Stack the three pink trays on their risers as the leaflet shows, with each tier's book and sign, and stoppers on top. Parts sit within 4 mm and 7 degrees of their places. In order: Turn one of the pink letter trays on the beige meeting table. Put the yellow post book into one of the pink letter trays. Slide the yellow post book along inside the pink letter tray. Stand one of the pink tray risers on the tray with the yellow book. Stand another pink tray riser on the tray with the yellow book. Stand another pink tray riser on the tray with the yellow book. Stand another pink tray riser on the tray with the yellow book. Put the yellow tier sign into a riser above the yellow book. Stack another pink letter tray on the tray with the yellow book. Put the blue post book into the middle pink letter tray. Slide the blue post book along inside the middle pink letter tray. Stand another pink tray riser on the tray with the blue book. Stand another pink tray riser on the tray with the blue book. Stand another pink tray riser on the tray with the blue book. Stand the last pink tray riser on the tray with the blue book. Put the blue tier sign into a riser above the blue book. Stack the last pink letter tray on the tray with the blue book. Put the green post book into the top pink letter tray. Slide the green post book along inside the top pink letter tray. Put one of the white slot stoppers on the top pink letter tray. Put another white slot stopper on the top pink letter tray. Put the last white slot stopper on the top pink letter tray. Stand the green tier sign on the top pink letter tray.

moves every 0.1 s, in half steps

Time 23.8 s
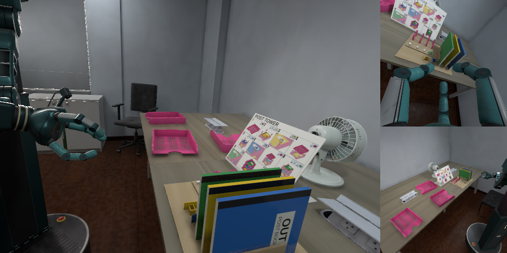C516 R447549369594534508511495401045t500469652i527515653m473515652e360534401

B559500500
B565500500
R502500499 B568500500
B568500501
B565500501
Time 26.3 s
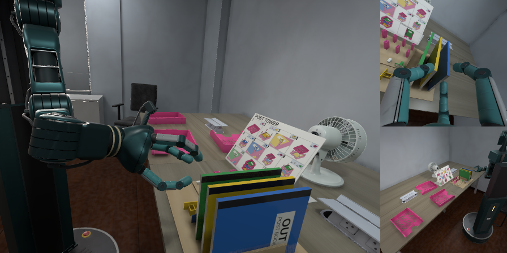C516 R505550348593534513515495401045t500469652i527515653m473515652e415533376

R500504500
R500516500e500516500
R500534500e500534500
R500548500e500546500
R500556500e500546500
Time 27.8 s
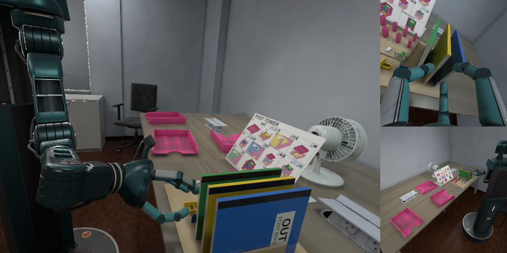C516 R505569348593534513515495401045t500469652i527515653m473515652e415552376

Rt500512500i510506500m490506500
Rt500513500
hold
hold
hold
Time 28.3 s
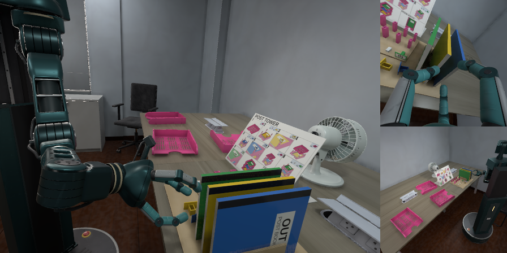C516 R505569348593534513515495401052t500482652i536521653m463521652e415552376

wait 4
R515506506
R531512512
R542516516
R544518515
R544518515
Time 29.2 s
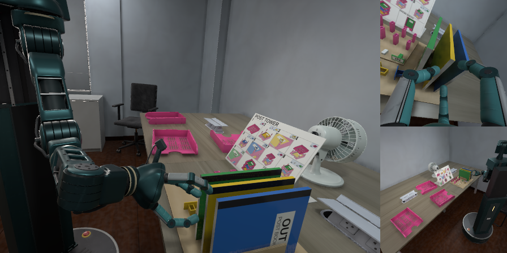C516 R512572351593534513516496401052t500482652i537521653m463521652e419550377

R542516513
R538514511
R530510507
R516506505
Rt500499501
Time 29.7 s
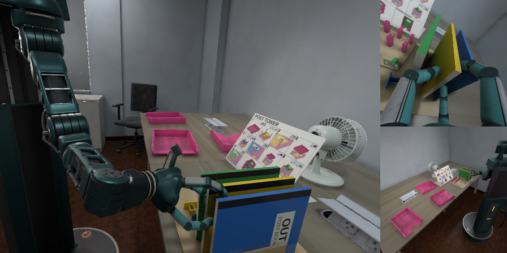C516 R520575353593534513516496401051t500484652i537521653m463521652e425545376

Rt500497502
Rt500496502
Rt500497501i491495500m510494500
Rt500512498i490494501m510494501
Rt500522491i490494501m510494501
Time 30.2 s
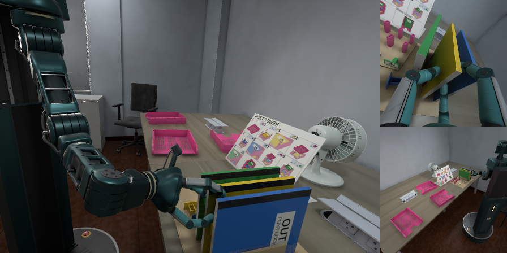C516 R520575353593534514516496401036t500489652i529517653m471517653e425545376

Ri490494500m510494500
Ri488493498m512493498
Ri487492497m513493498
Ri489493497
Rt500513492i490494497m510494497
Ri492495497m508495497
Ri492495498m507495498
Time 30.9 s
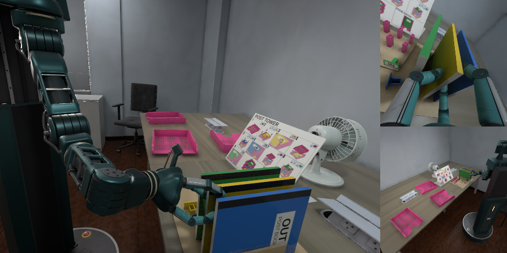C516 R520575353593534513515495401028t500492651i526515655m475515655e425545376

hold
hold
Rt500518489i487492497m514492497
Rt500519488
Rm513492496
Rm512493496
Ri489493496
Rm511493496
Rm511493496
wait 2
R500492500
R500482500
R500470500500498497500
R500464500
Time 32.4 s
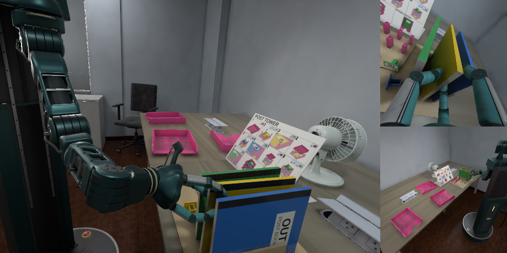C516 R521573353593534513516496401027t500492651i525515656m475514656e425546376

R500450500502500493500
R498438501503500490500
R498432501502500489500
R497428500502500489500
R499420498503500490500
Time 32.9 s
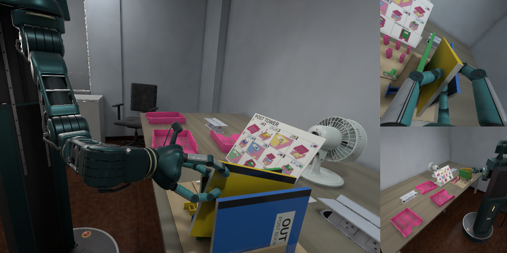C516 R521558353595529513515496401026t500492651i524514656m476514655e424546376

R500412500504500492500
R498404501503500490500
R498404501
R498406501501500492500
R500410500
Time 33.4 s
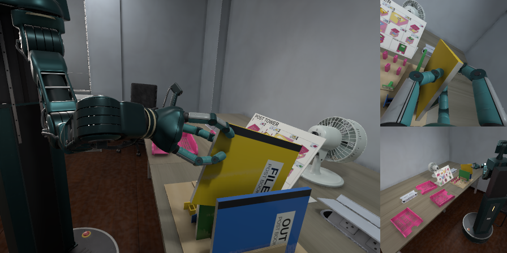C516 R521535353596524514515497401026t500492651i524514656m476514655e426543374

R500424500502498493500
R498436501
R498454501501500494500
R498466501
R500482500502500496500
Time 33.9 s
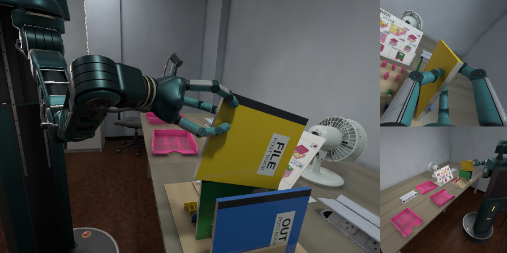C516 R520521353597522514515497401026t500492651i524514656m476514655e428538371

hold
hold
R498498501
hold
hold
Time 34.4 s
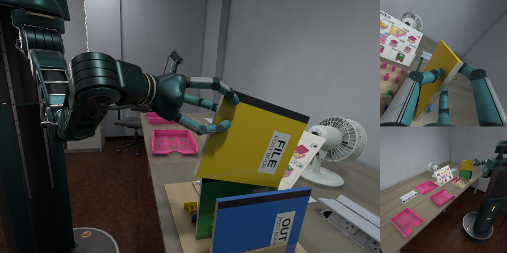C516 R521520353597521514515497401026t500492651i524514656m476514655e428537371

R498498501500500497500
R498496501
R498480501
R498464501499500496500
R496450511497498492500
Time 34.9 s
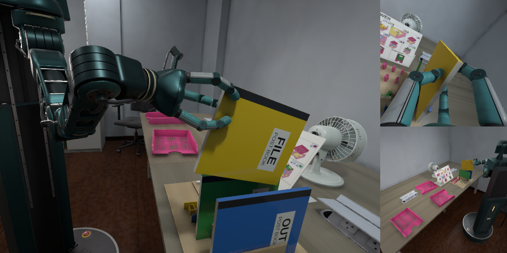C516 R521517353597521514515497401026t500492651i524514656m476514655e429536370

R492452526495494486500
R486478555489486478500
R481512579480480470500
R479534593476478468500
R480538597473478468500
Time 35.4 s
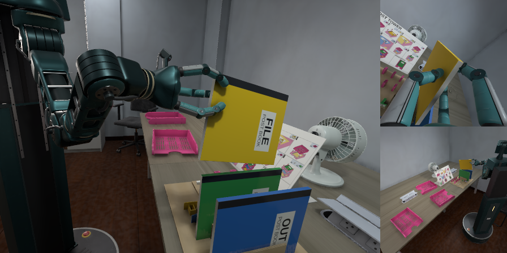C516 R517514368597506524525480405026t500492651i525514656m476514655e427544376

R479540596473478468500
R479542596472478469500
R478542594471478471500
R478542594472480473500
R476542595472478473500
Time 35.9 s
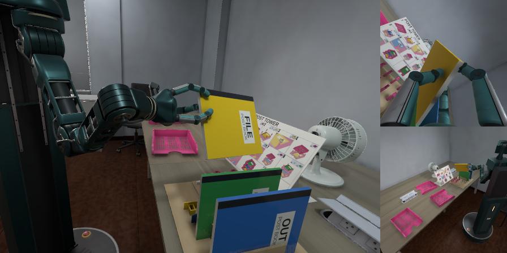C516 R512525393590491542533451419026t500492651i525514656m476514655e422556390

R475542594474478475500
R475542591474478475500
R475544591475478476500
R475542591475476476500
R474542592475474476500
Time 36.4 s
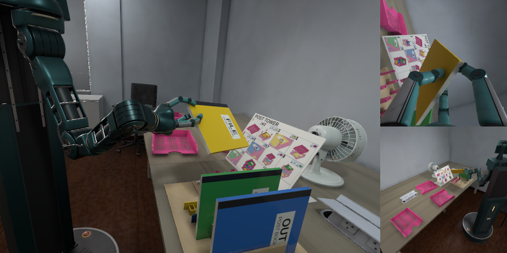C516 R506536417578487561534427441026t500492651i525514656m476514655e418563401

R474544592476474475500
R474544592478474477500
R472544590480472477500
R472544590480470477500
R471546589482468476500
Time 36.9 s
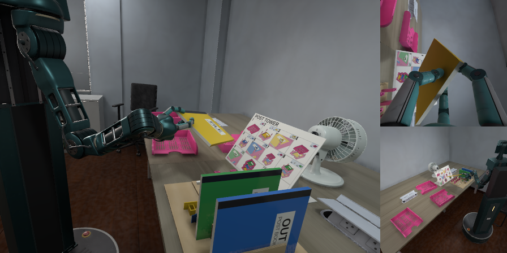C516 R499548441558488581530412465026t500492651i525514656m476514655e415567410

R471546589482468476500
R470544587485466476500
R467542587485464476500
R464542586485462476500
R463542587486460475500
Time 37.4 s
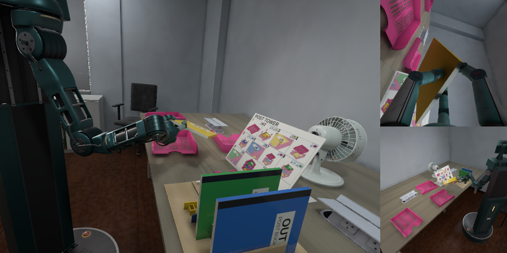C516 R490560464528493596520403487026t500492651i525514656m476514655e415568418

R462540586488458477500
R462538583489458478500
R466536578492458479500
R470536570493460480500
R476534555495466486500
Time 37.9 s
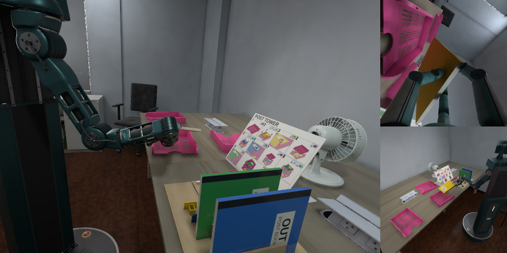C516 R480571485491501600504400501026t500492651i525514656m476514655e421565425

R480534540496476491500
R488530521498488494500
R495526506
R499514498
R499506498
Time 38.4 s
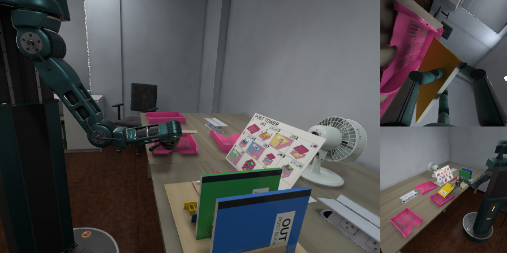C516 R477578491479505598500400505026t500492651i525514656m476514655e424563428

R502498499503500498500
hold
R500496500504500499500
hold
hold
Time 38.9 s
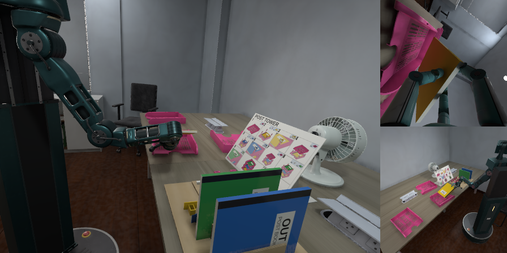C516 R477578491479504598499400504026t500492651i525514656m476514655e424563428

hold
R499516498503498500500
R499536498504498499500
R500548497504496499500
R502550499
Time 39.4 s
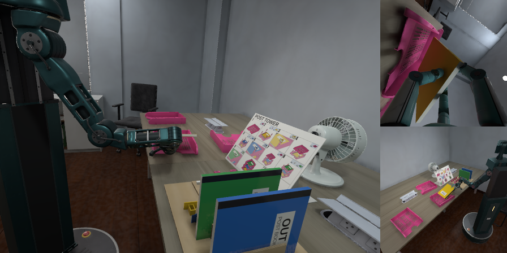C516 R477585491478503597500400503026t500492651i525514656m477514655e424563428

R502544499503498498500
R499538498
R499530498500500497500
R499530498496500498500
R500524497490500497500
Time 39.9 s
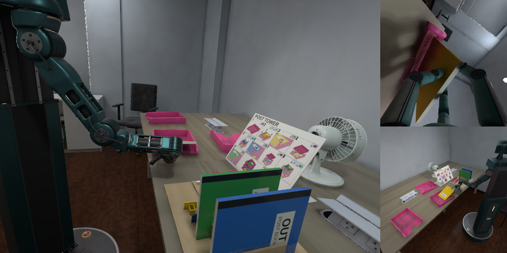C516 R478595490477504597499400504026t500492651i525514656m477514655e426562428

R499520496486500495500
R499514496482500493500
R499512496481500494500
R500512497481500494500
R500512497481500494500
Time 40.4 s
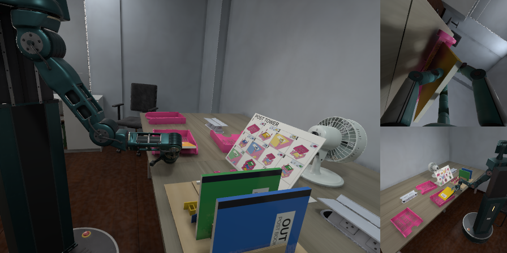C516 R478599489477519595495402519026t500491651i524514655m477513655e425562429

R500512497480500493500
R500512497480500493500
R500512497481500494500
R500512497481502494500
R499514498480502493500
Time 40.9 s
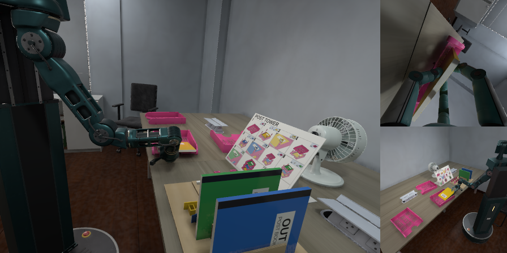C516 R478603488479536591491407535026t500489652i524514655m478513655e424563431

R499514498480500493500
R500512500478500494500
R502512499478500494500
R500514500478500494500
R500514500480500493500
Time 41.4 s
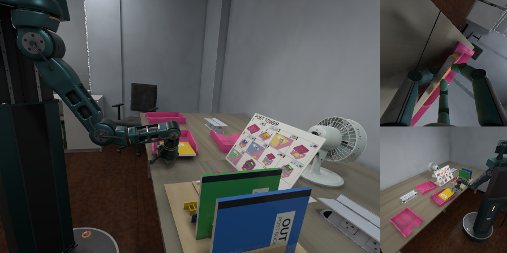C516 R478607488481552584487414550028t500485654i523513654m479512654e422564433

R500512500480500493500
R502510499481502494500
hold
hold
R502508499490500497500
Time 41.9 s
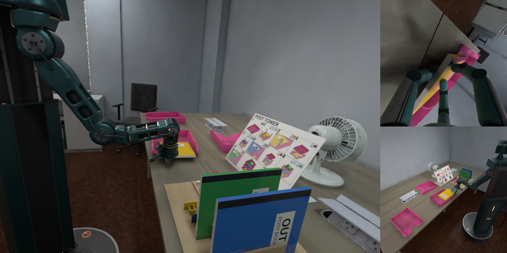C516 R478608488482558580485418556029t500482655i523513654m479512654e422564435

hold
Rt500510494i509505500m490506500
Rt500489498i513507501m488507501
Rt500491497i515508502m487507501
Rt500490497i518510502m486508501
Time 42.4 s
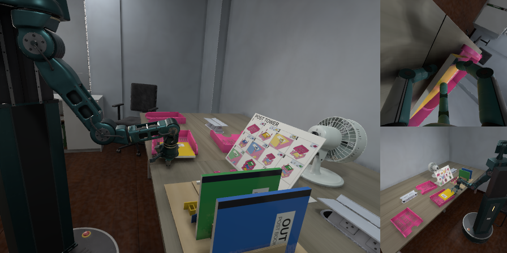C516 R478609488483560578485420558052t500476652i535520655m468519655e422564435

R498502501t500495501i518510501m487508500
R497502500497500500500t500496504i511507499m489507499
Rt500503504i502501499m494504499
Rt500506503i496498499
Rt500505503
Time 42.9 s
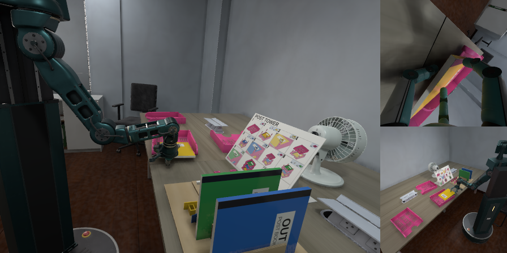C516 R478609487483562577484421560066t500479655i545526654m455526654e422564435

R501500502t500500503
Rt500496501
Rt500490499i499499500
Rt500491497
R500502497t500491497
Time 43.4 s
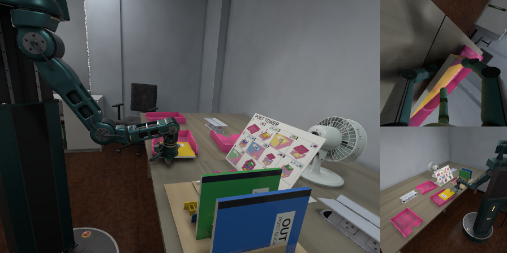C516 R478609488483562577484421560067t500476653i543525654m455526654e422564436

R503502488t500490497
R505502474t500490500
R509502461t500491504
R515502456498500501500t500499505
R530502460493502500500
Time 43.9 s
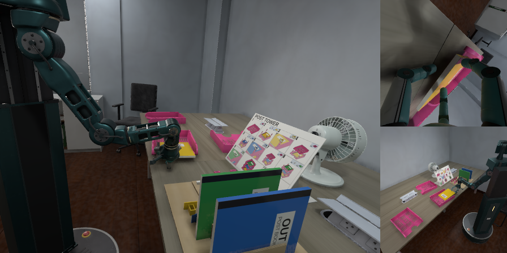C516 R480609480483562577484422560068t500475653i543525654m455526654e423563433

R545502469489504498500
R552500476487506500500t500497502
R553498481487506500500t500497503
R545498484489506498500
R535498487492506499500
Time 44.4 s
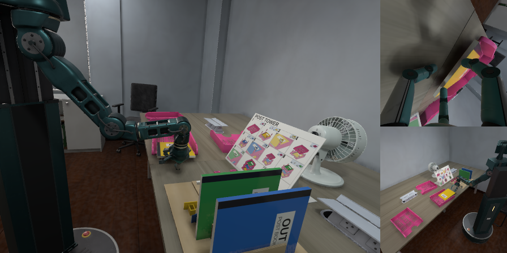C516 R493608474487569571487428568067t500476656i543525654m455526654e432557433

R520500493494504499500t500497502
hold
hold
hold
Rt500504498i492495498m508495498
Rt500524491m510495498
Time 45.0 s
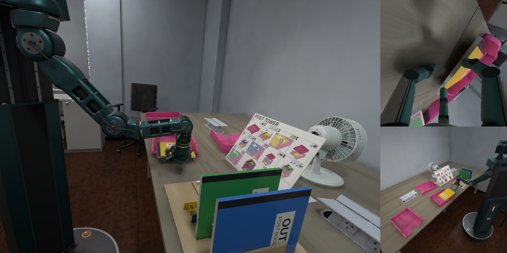C516 R494608474488571570488429570065t500476656i542524654m457525654e434555434

Rt500526489m508495499
hold
hold
hold
hold
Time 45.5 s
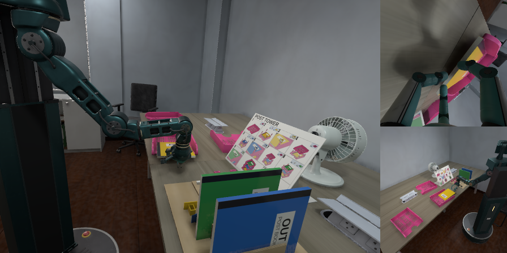C516 R494609474488571570488429570039t500502646i536520652m465520652e434556434

hold
hold
hold
hold
R498504514
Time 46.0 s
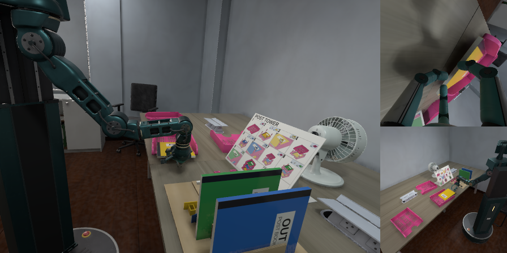C516 R494609474488571570488429570039t500502645i535520652m465520652e434556434

R494510529
R492510543
R490506547500502500500
R490502550
R490504550
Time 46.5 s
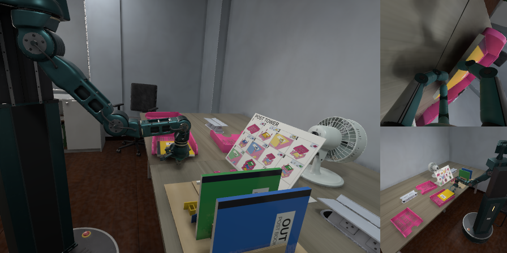C516 R492610485488571570488429570039t500502645i535520652m465520652e433555438

R490502550i500500501
R491502549
R490504547
R490504547
R493504540i501501500
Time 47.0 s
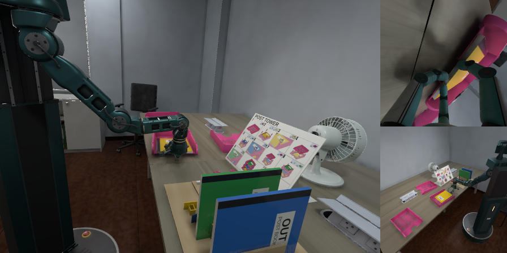C516 R490611497488571570488429570039t500502645i535520653m465520652e433554444

R494504532i501500499
R496504518
hold
hold
Rm499501500
Rm499500500
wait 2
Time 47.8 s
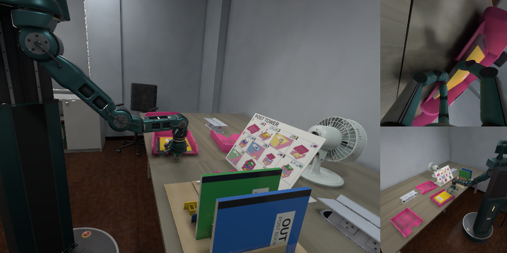C516 R489612501488571570488429570039t500502645i536521652m465520652e433553447

R498502511
R497504520
R496506528
R496506528
R496506528
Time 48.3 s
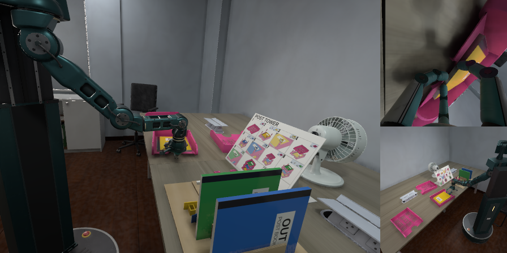C516 R489613505488571570488429570039t500502645i536521652m465520652e434551449

R495508526t500506497
R496508525t500506496
R497508522t500505497m499500501
R498504521t500505496
R496504518
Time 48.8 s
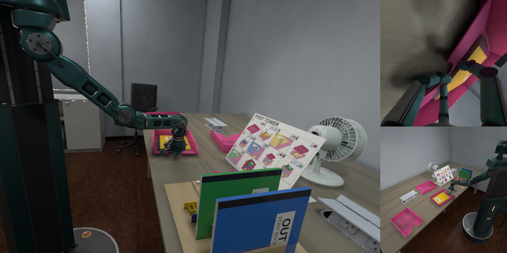C516 R488615511488571570488429570045t500510640i536521652m465520653e435549453

R498502511
Rm500500499
hold
hold
hold
R501484492t500485508i484491500m515492500
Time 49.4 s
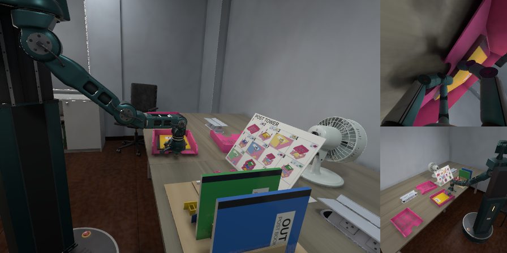C516 R488615513488571570488429570046t500512638i535520652m465520652e435548454

R503468480t500463514i487493500m512493500
R507450465t500465513i490494500
R508442454t500476507
R507444455t500491502
R505456464t500498499
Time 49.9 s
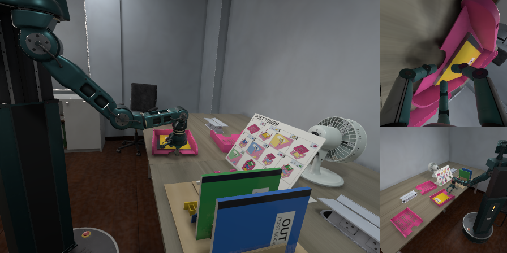C516 R489603504489571570488429570036t500474654i523513652m477514652e434552448

R503474480t500500499
hold
hold
R500500500
hold
R500494500
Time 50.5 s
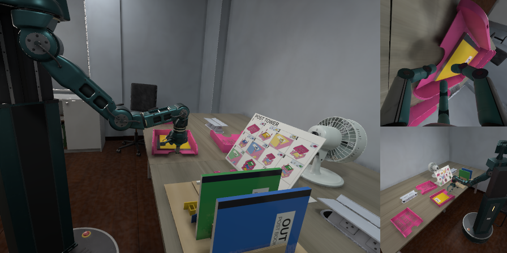C516 R489600502488571570488429570036t500474653i523513652m477513652e434552447

R500484500e500482500
R500468500e500466500
R500456500e500454500
R499448498e500454500
R500442500e501452502
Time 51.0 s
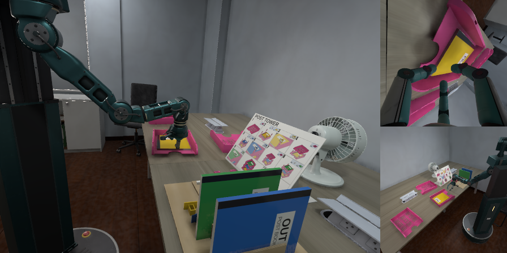C516 R489591502488571570488429570036t500474653i523513652m477513652e434544447

R500448500e501454502
R500454500e500456500
R500458500e500456500
R500456500e500456500
R500456500e500456500
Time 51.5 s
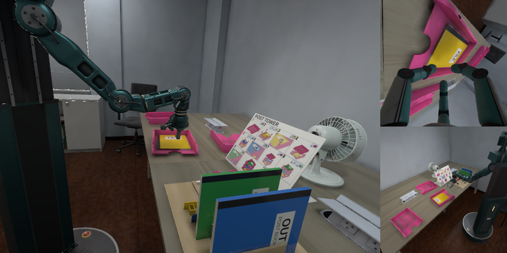C516 R489579502488571570488429570036t500474653i523513652m477513652e434533447

R500456500e500456500
R500458500e500456500
R500456500e500456500
R500456500e500456500
R500458500e500456500
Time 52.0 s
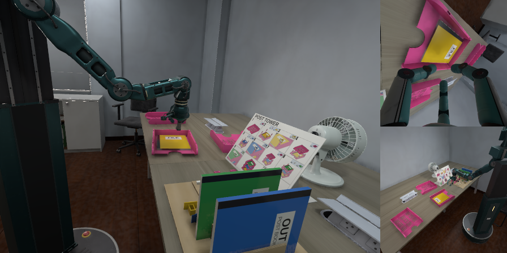C516 R489567502488571570488429570036t500474653i523513652m477513652e434522447

R500456500e500456500
R500458500e500456500
R500468500e500456500
R500482500e500470500
hold
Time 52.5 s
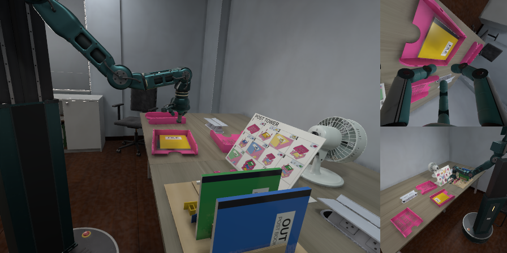C516 R490559502488571570488429570036t500474653i523513652m477513652e434511447

hold
hold
hold
hold
B500500505
B500500516
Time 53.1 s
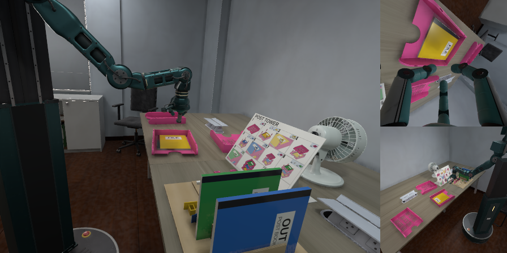C516 R489559502488571570488429570036t500474653i523513652m477513652e434511447

B500500530
R498500501 B500500542
R498500504 B500500553
B500500562
R498500501500498500500 B500500570
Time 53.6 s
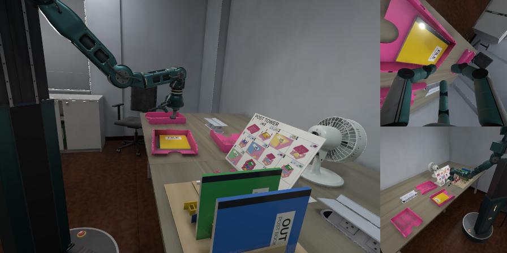C516 R477559521478571567478429567036t500474653i523513652m477513652e431511458

R498500501 B500500576
B500500580
B500500583
B500500582
B500500580
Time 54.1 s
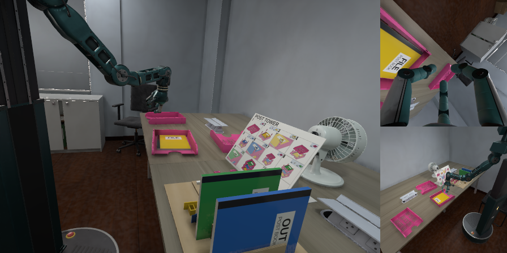C516 R448559549459571558459429558036t500474653i523513652m477513652e421511476

B500500575
B500500569
B500500561
B500500551
R502500499 B500500539
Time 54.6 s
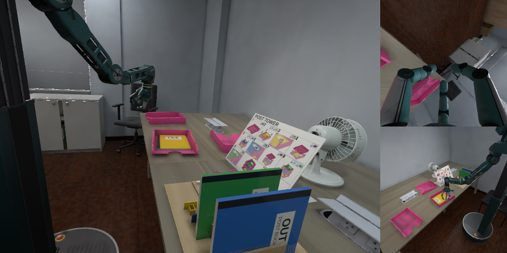C516 R418559566447571547447429547036t500474653i523513652m477513652e409511489

R503500498 B500500527
B500500514
R503498498500502500500 B503500504
B511500500
B523500499
